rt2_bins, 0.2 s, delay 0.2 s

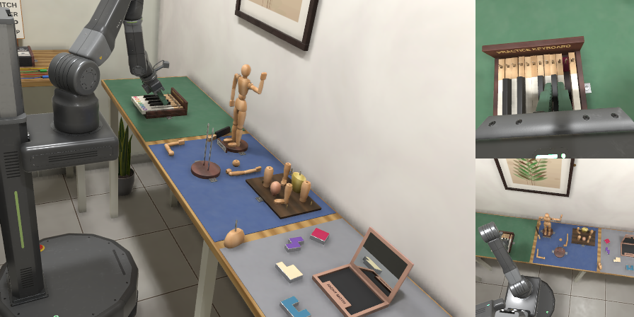R 473 247 50, 53 -1 -85, -2 -100 0, 10. Base. Camera -211 -1418 799, 48 73 -48, 86 -49 13

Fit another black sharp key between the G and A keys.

0 128 128 128 128 128 128 197 128 128 128
